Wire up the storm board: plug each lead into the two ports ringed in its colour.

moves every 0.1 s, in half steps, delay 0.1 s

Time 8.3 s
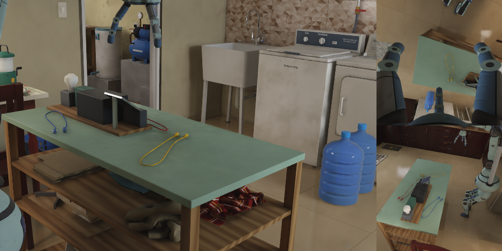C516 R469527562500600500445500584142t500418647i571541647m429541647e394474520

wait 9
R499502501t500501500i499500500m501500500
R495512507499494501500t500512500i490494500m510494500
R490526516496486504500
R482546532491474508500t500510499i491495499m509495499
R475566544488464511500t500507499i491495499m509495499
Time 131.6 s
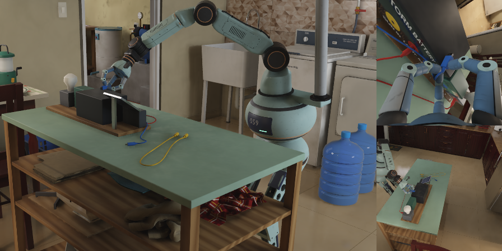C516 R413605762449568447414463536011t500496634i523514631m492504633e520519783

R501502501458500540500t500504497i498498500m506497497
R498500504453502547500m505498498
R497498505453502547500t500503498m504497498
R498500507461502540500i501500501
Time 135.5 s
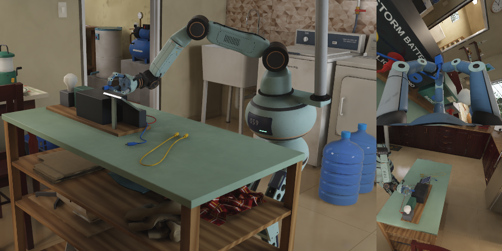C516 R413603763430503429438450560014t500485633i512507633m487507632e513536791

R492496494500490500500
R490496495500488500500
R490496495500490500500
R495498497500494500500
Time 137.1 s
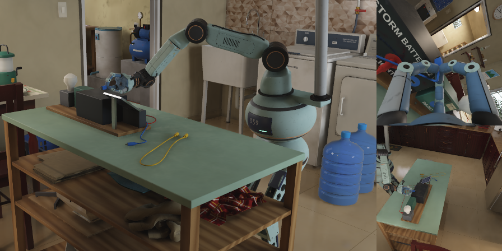C516 R411602761436503423433450554002t500491633i507504634m491505633e512540792

hold
R503498503t500507496i492495493m508495494
R507494507i491495493
R516492518
R527494527
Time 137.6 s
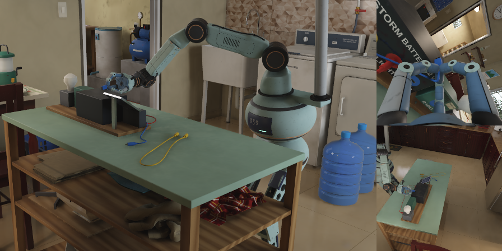C516 R412602762436503423433450554002t500492633i507504633m492505633e512539793

R531498532498500494500
R531504532492500488500
R524514524483502478500
R513522515475504466500
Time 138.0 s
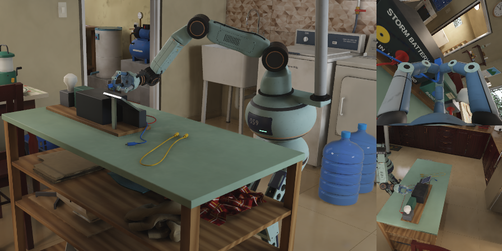C516 R418601768436504423431454556002t500492633i507504633m492505633e514535796

R505528509469506458500
R501530504463508452500
R500530503463508450500t500507495i491494492m509494493
R500530503465508451500i490494491m510493492
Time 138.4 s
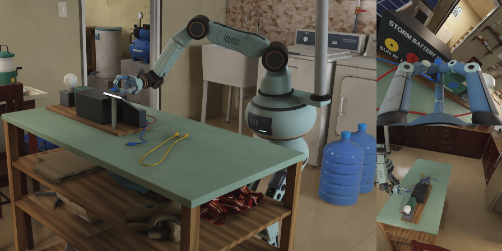C516 R420607771434506425425491566002t500492633i507505633m492505633e513536797

R501530504463508452500t500508494i489493490m511493491
R501532504462508454500t500509494i488493490m512493491
R500532503462510454500
R500530503463512452500
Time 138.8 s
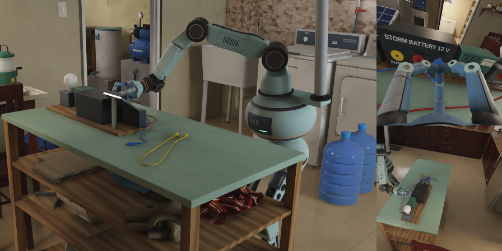C516 R420613772433510427432531567002t500492633i507504633m492505633e512539798

R500528503466510455500
R501528501467510460500
R501520501473508470500
R501512501483506481500
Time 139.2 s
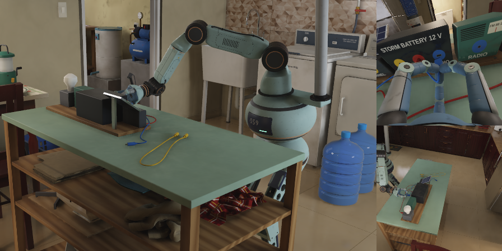C516 R420620772431513429455569557002t500492633i507505633m492506633e512542797

R501506501492502491500t500506496i491495493m509494494
R500504500497500497500
Rt500507495i491494492m509494493
Rt500508495i490494492m510493492
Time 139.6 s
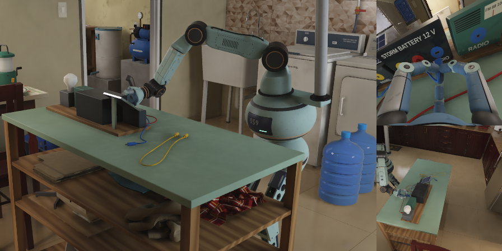C516 R420622773430514430467580550002t500492633i507504633m492505633e511543798

Rt500509494i489493491m511493491
Ri488493490
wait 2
R498500494499502501500
R494498490494504502500
R491496487491504505500
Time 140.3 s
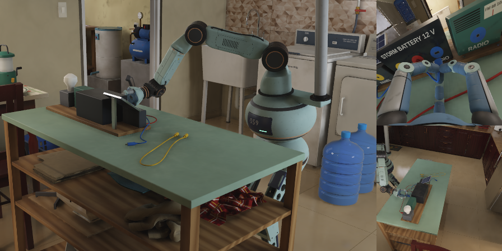C516 R420622772430514430467580549002t500492633i507504633m492505633e511543797

R488498487491504505500
R491498490493504504500
R495498491
hold
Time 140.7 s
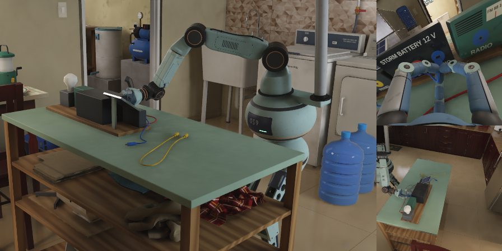C516 R418622770428509431466582546002t500492633i507504633m492505633e511545795

hold
hold
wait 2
R499502501t500510493i487492489m513492489
R497502500
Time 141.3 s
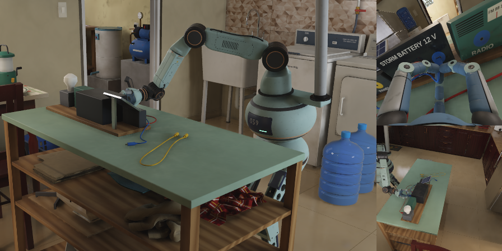C516 R417621769427508432466582545002t500492633i507504633m492505633e510546795

R497502497
R497502497
R497504497
R496504496
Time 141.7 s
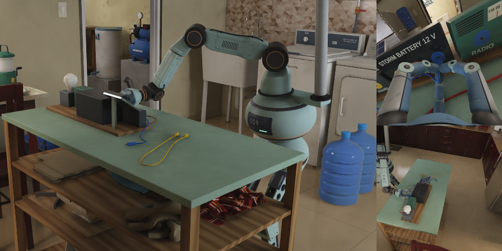C516 R417622769427508432466582546002t500492633i507504633m492505633e510546795

hold
R497502497
R497502497
hold
R497502497499500501500
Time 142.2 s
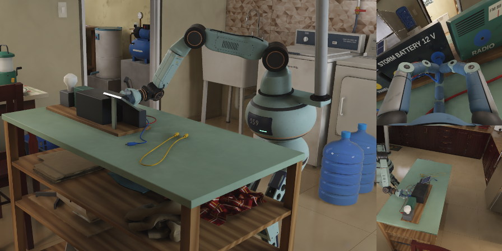C516 R417622769428508432467582546002t500492633i507504633m492505633e510546794

hold
Rt500512491i484491486m516490486
Rt500517486i479487478m521487479
R496502496i478487477m522487478
R495502494
R495502494
R493502493
R493502493
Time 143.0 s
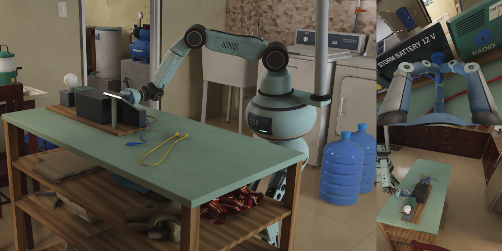C516 R416622768428508432467583545002t500492633i507504633m492506633e510547794

hold
hold
R492502491t500520483i475485473m525485474
R489502488t500520482i475485471m525485472
R488502487i474485471
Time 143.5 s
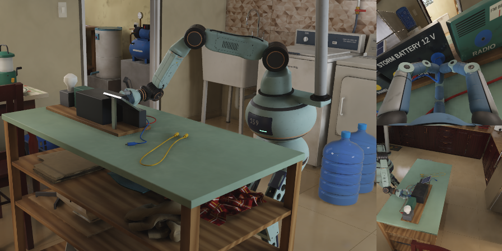C516 R416622768428508432467583545002t500492633i507505633m492506633e510547794

R487500485
hold
R488502487
hold
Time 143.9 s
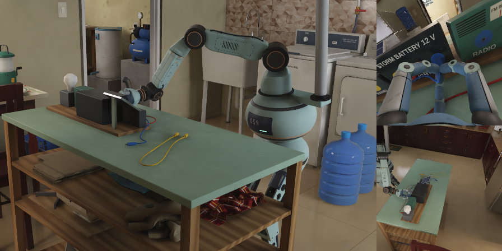C516 R416622768427508432467583545002t500492632i507505633m492506633e510547794

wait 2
R494502490
R492502488
hold
R491504487
hold
R490502485
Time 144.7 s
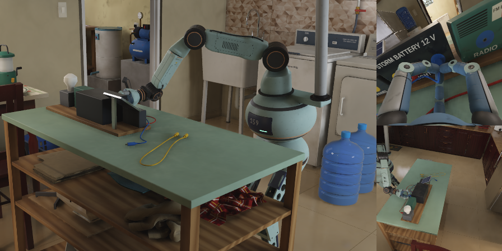C516 R415622767427508432466583545002t500492633i507505633m492506633e510547793

hold
hold
Rt500521482i474484471m526484472
R488502484i473484470m526484471
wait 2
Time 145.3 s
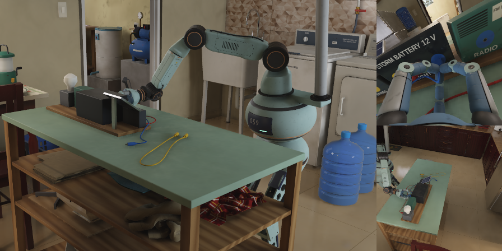C516 R415622767427508432466583545002t500492633i507505633m492506633e510547793

R491502490
R495502494
R499502499
R503500503
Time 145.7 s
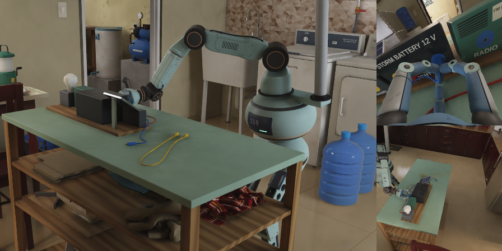C516 R415622767427508432466582545002t500492633i507505633m492506633e510547793

R503500503
Rt500521480i473484468m527484469
hold
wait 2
Rt500519483i475485472m525485473
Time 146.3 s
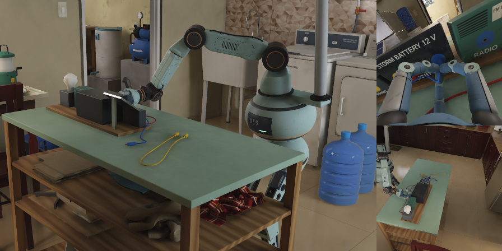C516 R415622767427508432466583545002t500492633i507505634m492506633e510547794

Rt500509491i486492485m514491486
R503500503501500499500t500496497i501500496m499499496
R503498503t500491500i507504499m494503499
R503498503501500499500t500491500i509505500m493504500
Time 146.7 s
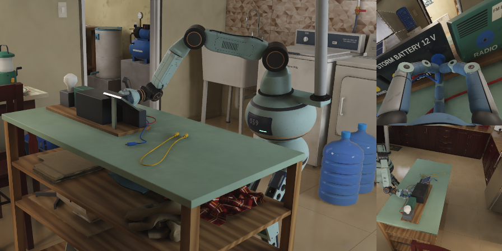C516 R415622767427508432467582546002t500491632i507504632m492505632e510547794

R503498503503500497500t500493501i508505502m492505502
R504498504504500496500t500493500i507504501m488507501
R508498512507500496500m489507501
R514496519514498501500m490507501
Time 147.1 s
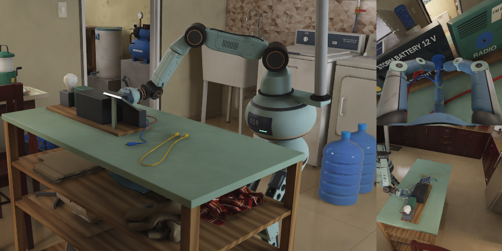C516 R415621768428511432468582547019t500482633i516509633m486508632e511544794

R518494524526494509500
R519490521541488522500
R516486518555482535500
R516484515560480541500m500501500
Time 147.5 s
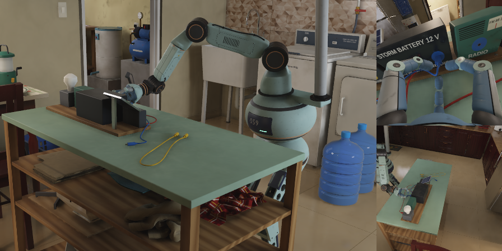C516 R419619772429519432460568561032t500478632i519511633m476514633e513538796

R516478512561478542500t500503500i498499500m502499500
R515470511564474537500m504497500
R512460511565472528500t500502500m504497500
R511448512568468517500m505497500
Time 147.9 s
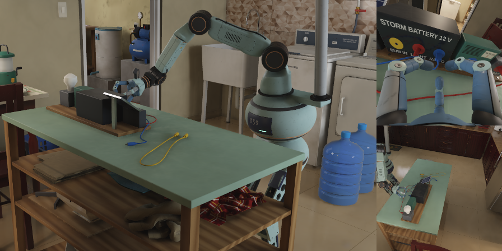C516 R423615775434531432434520573029t500480632i518510633m477514633e516529796

R512436513570464507500t500499500m501499499
R509432516569466503500t500502498i495498497m504498497
R506436519565472501500t500499500i499500500m501500500
R503448516548480500500t500502499i496498498m505497498
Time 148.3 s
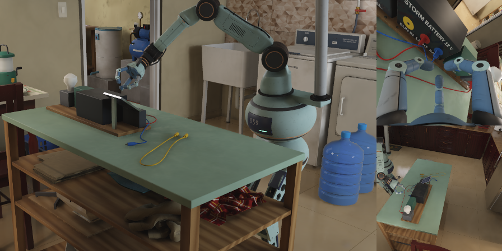C516 R425603778447560440417479552025t500480632i516509632m481511632e524513793

R502466511531488499500t500505498i494496496m508495496
R500484506517494498500t500500501i502501501m500499501
R500496500507498499500
Rm496502503
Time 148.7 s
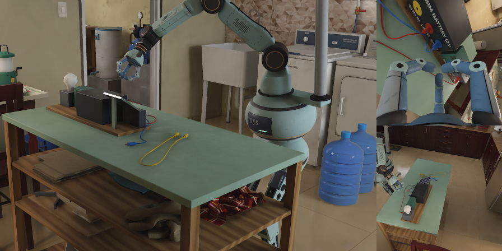C516 R426595781452574453413467536015t500483631i512507630m487508630e529506789

hold
hold
R507488496500502497500
R518474490502504496500
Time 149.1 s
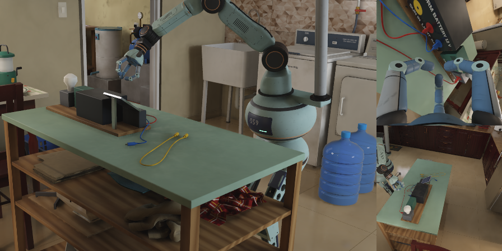C516 R426595781453574453413467535023t500481633i516510633m483509632e529506789

R534462475505508490500
R545454460508510488500
R553452440509510486500
R560456420510510484500
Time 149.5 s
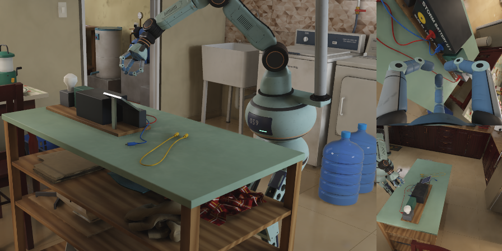C516 R433588776455579458413471539023t500481633i517510633m483509633e536498784

R558468406510510484500
R552484398511508485500
R546498389511506488500
R544506386509504489500
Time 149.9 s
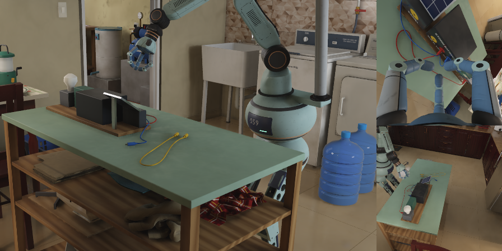C516 R446581756461586468413477543023t500481633i517510633m483509633e548489773

R538514386507504493500
R535520386506504495500
R532526386507504496500
R527530385506504498500
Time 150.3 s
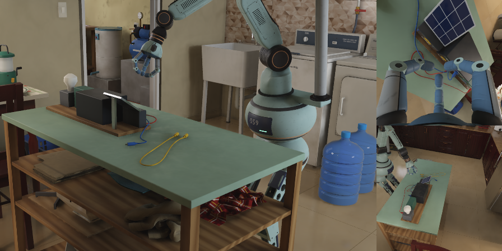C516 R455584731465590475413479545023t500481633i517510633m483509633e552487763

R524536385503504500500
R523542387501504504500
R520546389500506506500
R515550390498506504500
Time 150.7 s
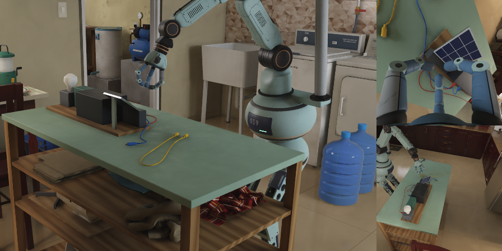C516 R459590709465591480414477546023t500481633i517510633m483509633e551492752

R509560393497506505500
R503564398495508507500
R496572405493510507500
R490578413491510508500
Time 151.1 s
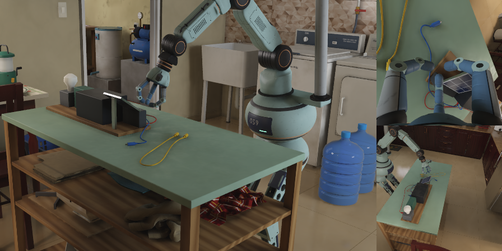C516 R462604683459589481418473551023t500481633i517510633m483509633e547502739

R486576430490510506500
R484568445490510506500
R485552465491508505500
R490532482
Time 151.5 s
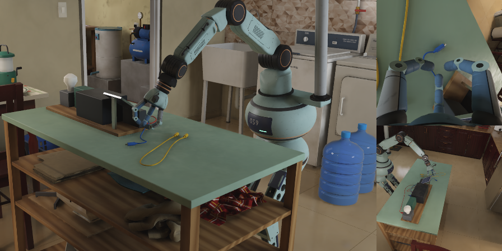C516 R459621666453586479424473559023t500481633i517510633m483509633e542517727

R495516494497502503500
R497504500499502501500
R499500501
hold
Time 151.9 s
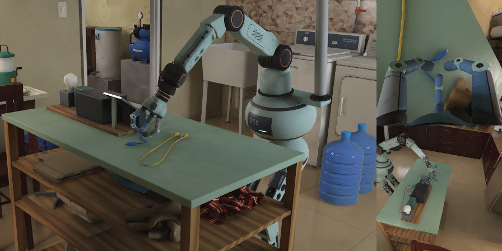C516 R458625664452585478426473561023t500481633i517510633m483509633e540521725

hold
R492506497
R485514492500502500500
R477524489500504500500
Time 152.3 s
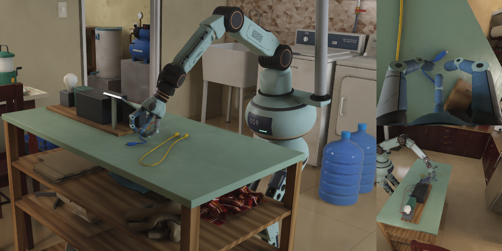C516 R457625664452585478426474561023t500481633i517510633m483509633e540522725

R470530484500504500500
R471532485
R478526490500502500500
R488518495
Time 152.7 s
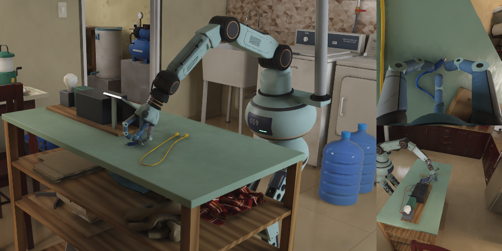C516 R451631661452585480427474563023t500481633i517510633m483509633e536531723

R495512497
R499504499499500501500
hold
Rt500499500
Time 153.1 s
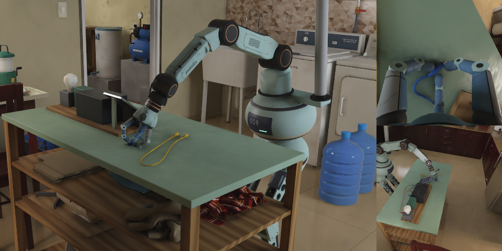C516 R450634660451585480428474564023t500481633i517510633m483510632e535535722

Rt500505500i496497500m504498500
hold
Rt500505500i496497500
Rt500504500i496498500m504497500
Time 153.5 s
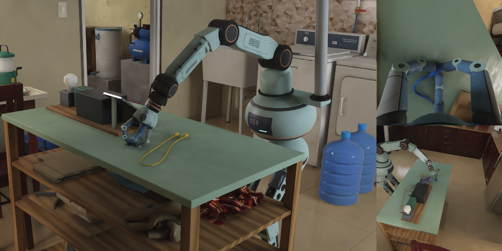C516 R450634660451585480428474564016t500485633i514508633m486508632e535535722

Rt500500499i498499499m501499499
Rt500501498i496498497m504498497
R500502500
R503494500t500503498i497498499m504497497
R504486502i499499501
